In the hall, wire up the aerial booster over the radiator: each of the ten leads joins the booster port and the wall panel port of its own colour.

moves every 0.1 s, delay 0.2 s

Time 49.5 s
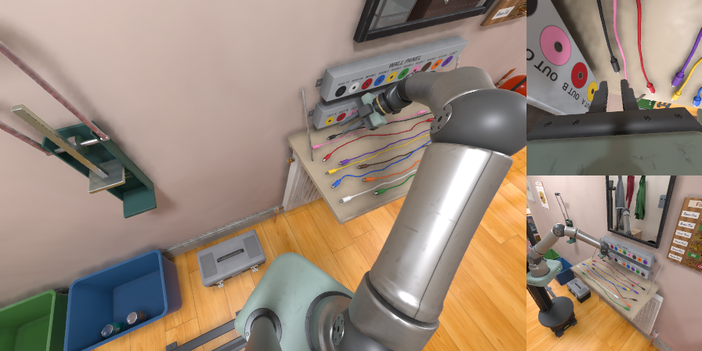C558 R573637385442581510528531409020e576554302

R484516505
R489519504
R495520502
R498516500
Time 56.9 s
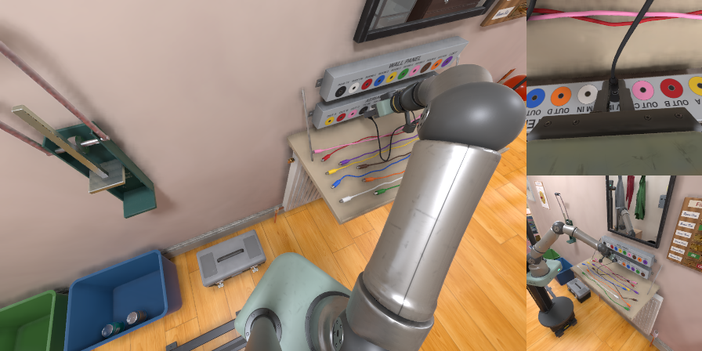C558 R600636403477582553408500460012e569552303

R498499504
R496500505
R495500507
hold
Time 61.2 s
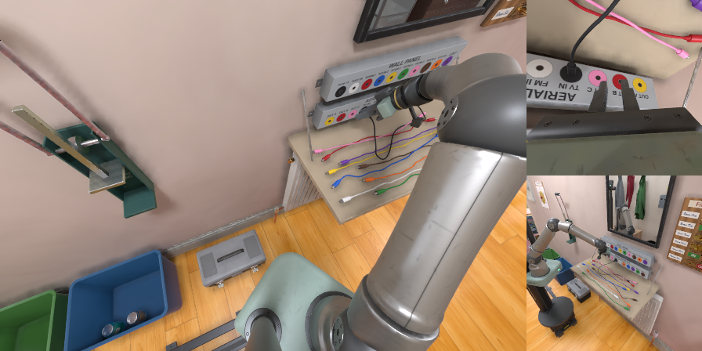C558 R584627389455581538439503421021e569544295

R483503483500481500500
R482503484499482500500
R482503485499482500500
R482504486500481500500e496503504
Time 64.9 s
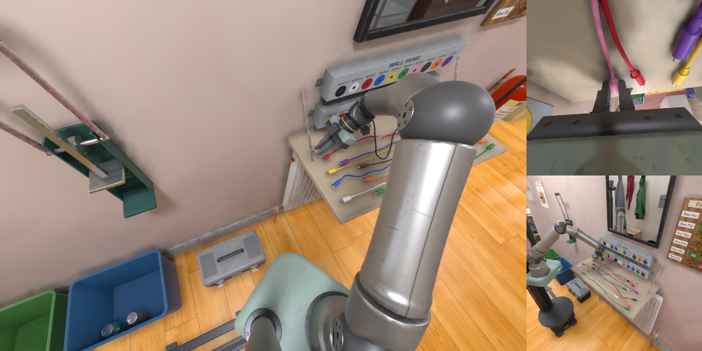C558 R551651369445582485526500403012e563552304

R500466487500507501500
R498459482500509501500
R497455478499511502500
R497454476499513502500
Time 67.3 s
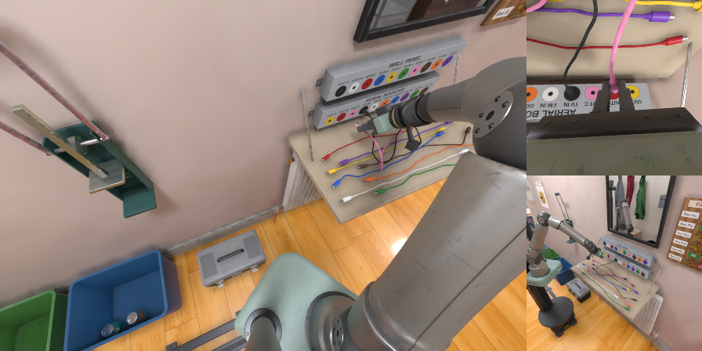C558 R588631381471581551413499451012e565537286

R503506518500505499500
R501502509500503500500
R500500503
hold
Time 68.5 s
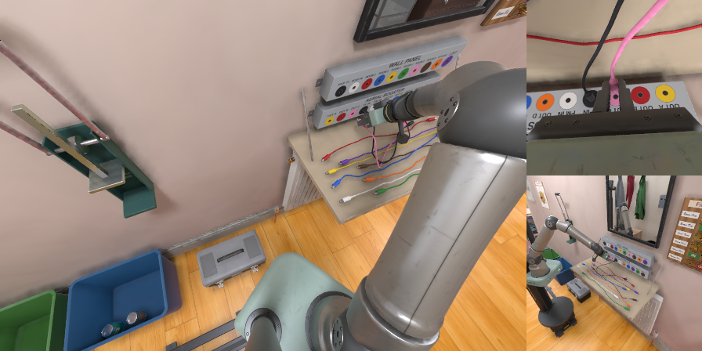C558 R591636392477582553408500460012e565542294

R496500510
R497500509
R497500507
R497500506
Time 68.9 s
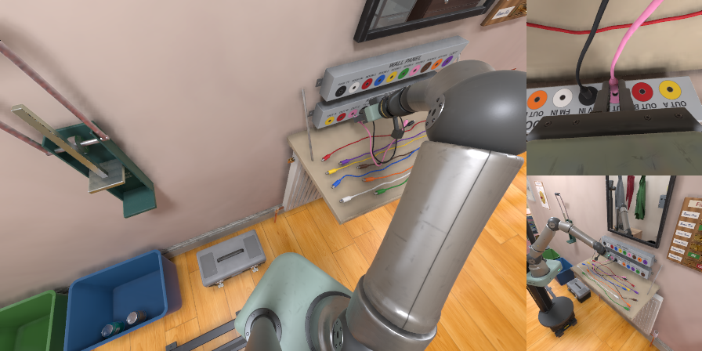C558 R589636397477582553408500460012e564544296

R498500505
R498500504
R497500505
R495500507
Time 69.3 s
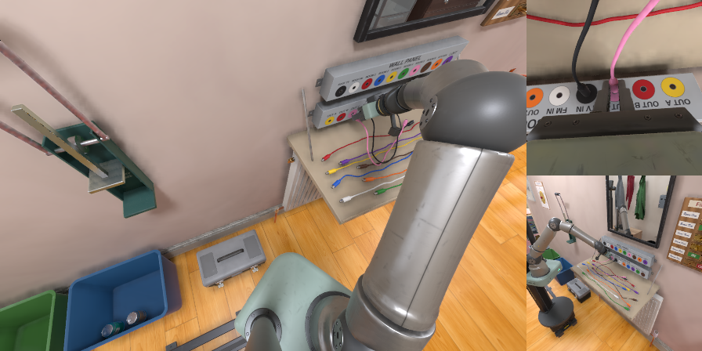C558 R588636399477582552408500460012e564545297

R494500508
R494500508
R492500510
R492500510
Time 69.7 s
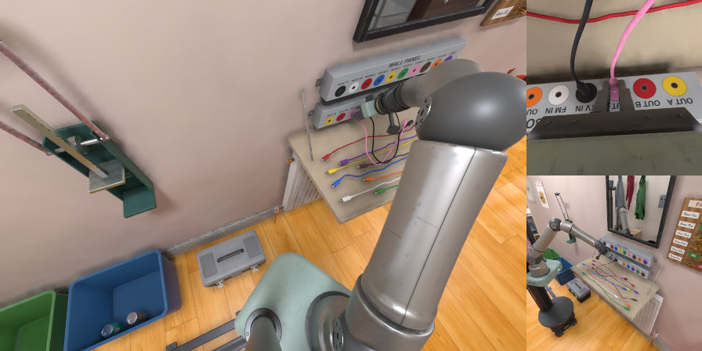C558 R587636400478582552408500461012e563546299

R492500508
hold
hold
hold
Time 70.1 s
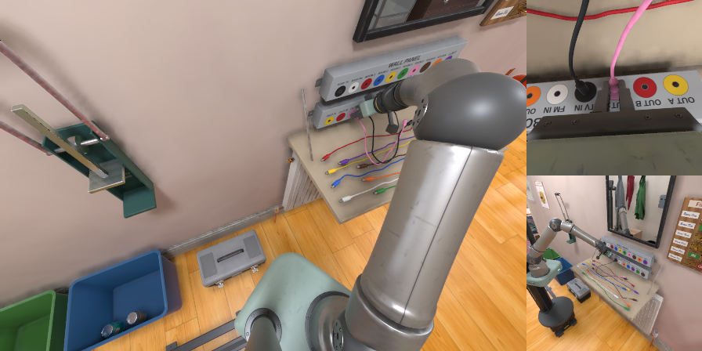C558 R587636401478583552408500461012e563546299

R496499504
R500499500
R501499499
hold
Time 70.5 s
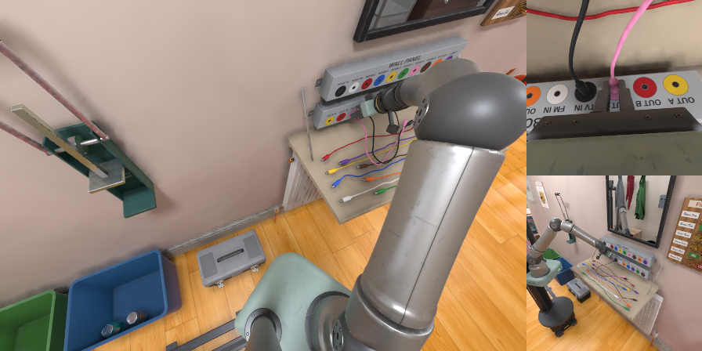C558 R588636400478582552408500461012e563546298

hold
R500499499500500500510
R500499499500500500509
hold
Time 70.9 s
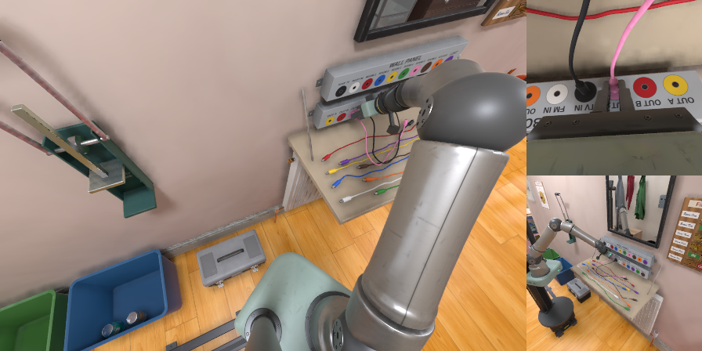C558 R588636400477582553408500461019e564546298

hold
R501496498500498500500
R501489495500496500500
R500485493500494499500
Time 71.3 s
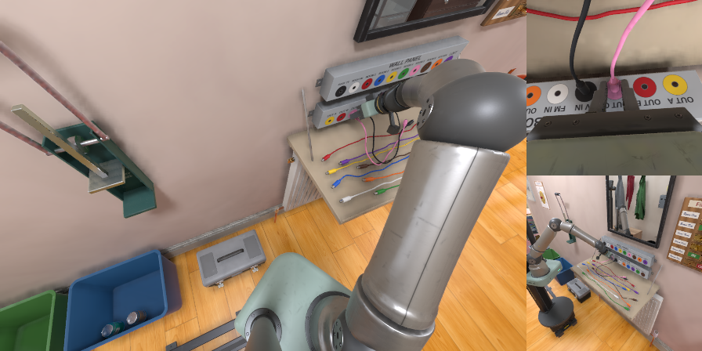C558 R588635400477582552409500460021e564545298

R498484491500490499500e500495495
R496486490500486499500
R495488489500483499500
R494492489500482499500
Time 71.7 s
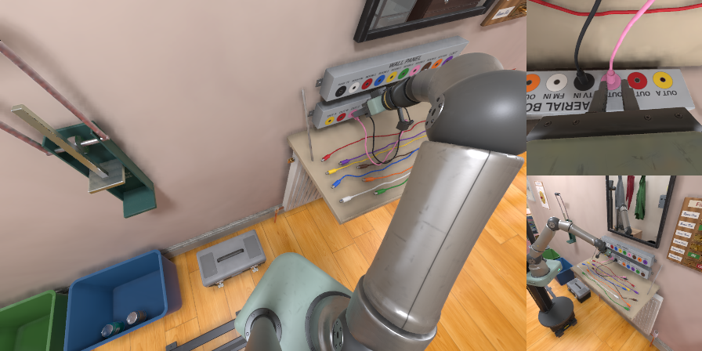C558 R587628396470582549415501447021e565543295

R493495488500481499500
R492497488500481498500
R493498488500481498500
R492499489499481499500
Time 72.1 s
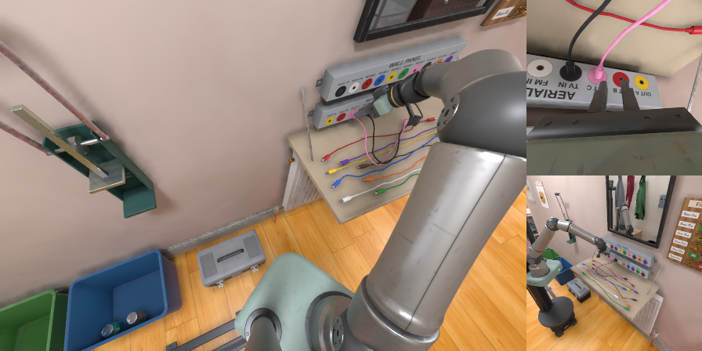C558 R584626391460583539434503425021e568543294

R493500489499482499500
R492500488500482499500
R491501488500481499500
R492502488500481499500
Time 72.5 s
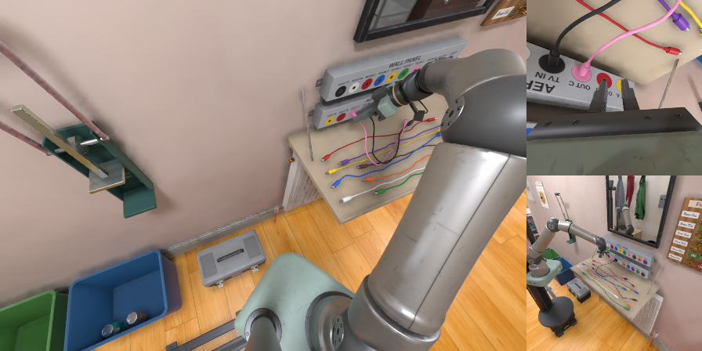C558 R581625386452584526458504409021e570545295

R492503488500482499500e499504505
R492502488500482499500
R491503489499481499500
R491503489499481499500
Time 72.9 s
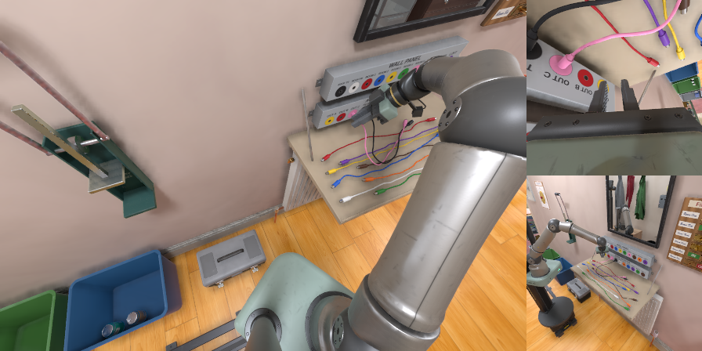C558 R577626380449585512485505401021e570546297

R490504489499482499500
R489504489499482500500
R490505489499481500500
R490506490500481499500
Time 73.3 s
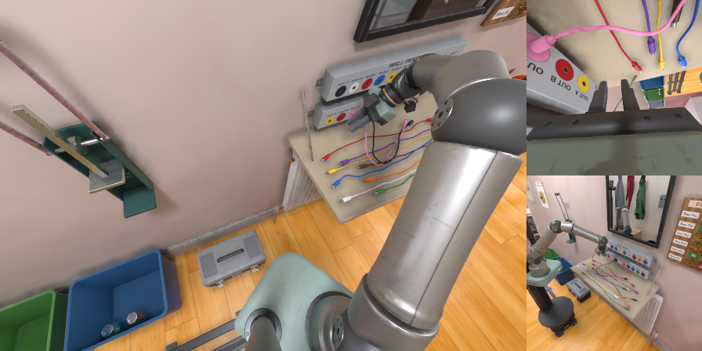C558 R573628375448586496514503401021e570548299

R489506490500482499500
R488507489499482499500
R488509489499482499500
R487510489499483499500
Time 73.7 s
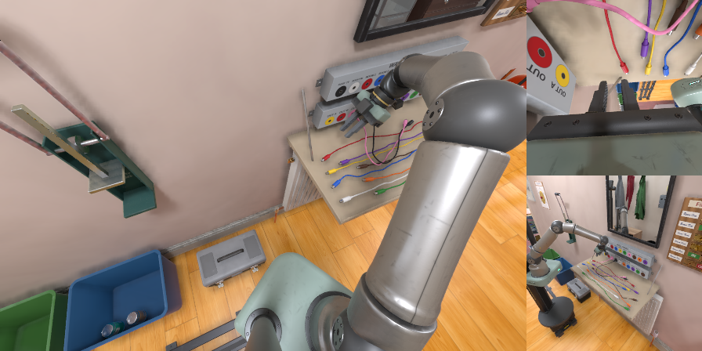C558 R568631370453586481541503409021e568550301

R488511489499485499500
R489511491499488499500e490501504
R491511492499492499500
R493508494500495499500
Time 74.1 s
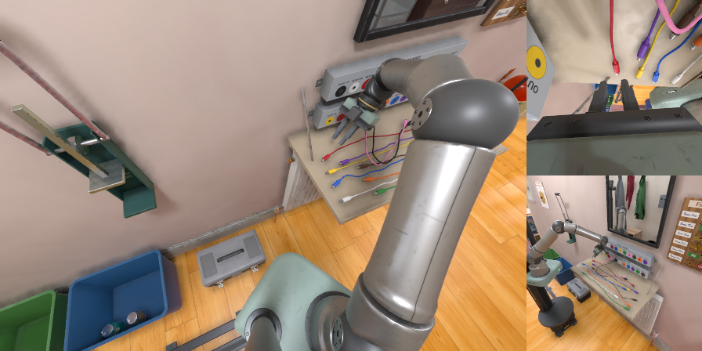C558 R563635366460586470561501421021e565551303

R498503497
hold
hold
R498505499
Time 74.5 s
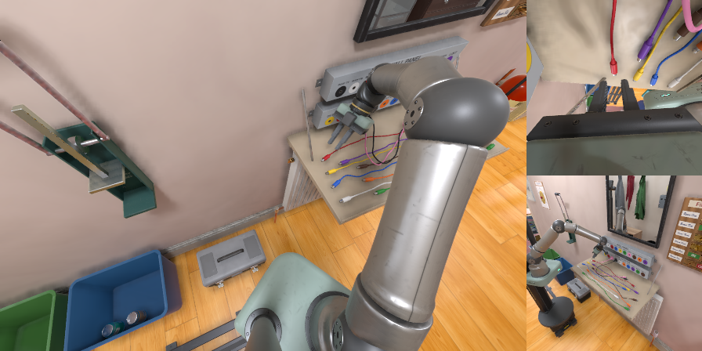C558 R562638364462587468564500424021e564550303

R496511497
R493517494
R491520493
R493521495
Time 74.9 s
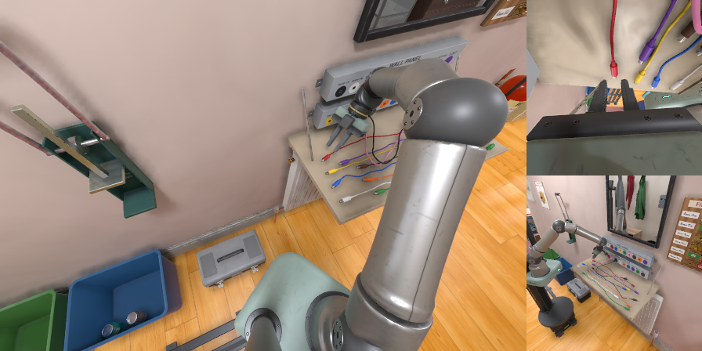C558 R560642363462587468564500423021e564550303

R497520498
R500516499
R500510500
R500505500
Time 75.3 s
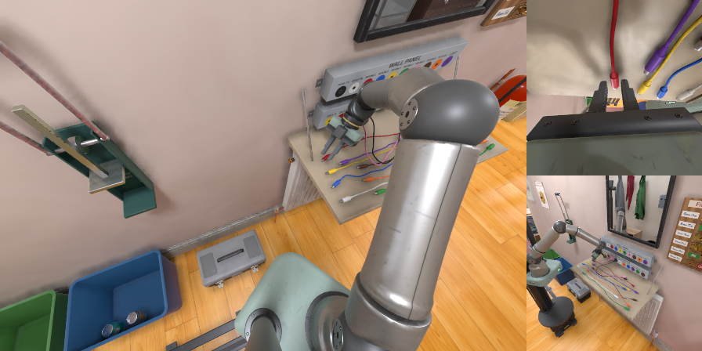C558 R558650361462587468564500423021e564552305

hold
R500501500500499500479
hold
hold
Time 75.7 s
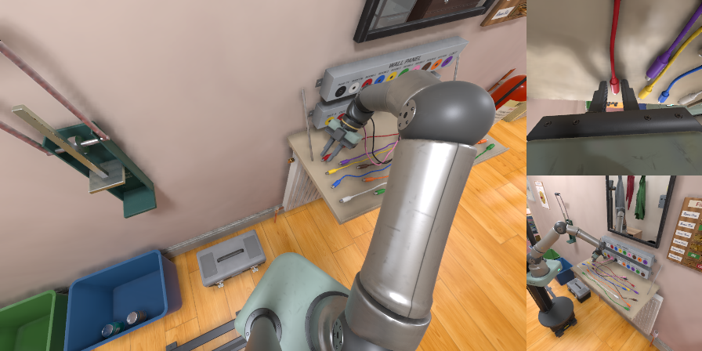C558 R558651361462587468565500424013e564553305

hold
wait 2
R500493499500502500500
R500484498500504500500
R500474496500506500500
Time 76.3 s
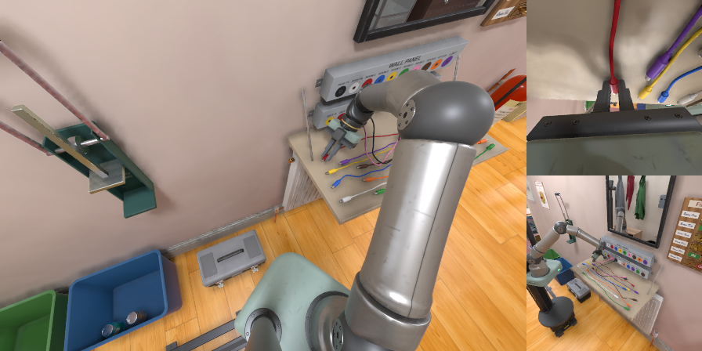C558 R558651361462587468565500424011e564552304

R500467494500509500500e495481482
R500459491500513500500e494476475
R500454490500515500500e495474471
R501456490499517501500e496476470
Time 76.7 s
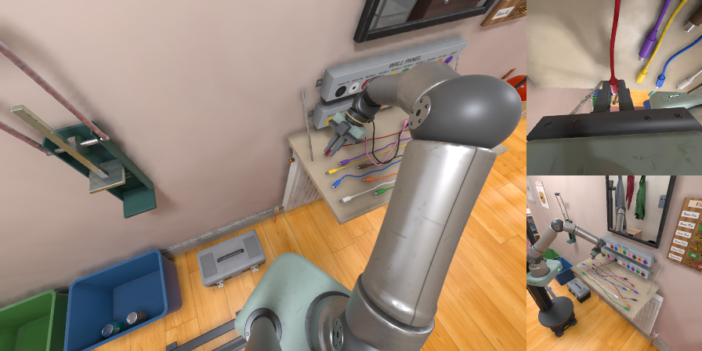C558 R558639359458587473555500417011e562544296

R502461491499517501500
R503465492500517500500
R504469493500518500500
R505474496500518500500
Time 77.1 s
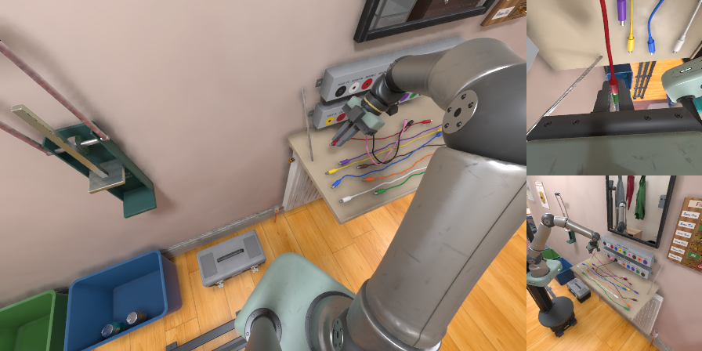C558 R559620355453587484532500405011e561534283

R506479498500518500500
R506483499500518500500
R507486500500517500500
R508491502500517500500
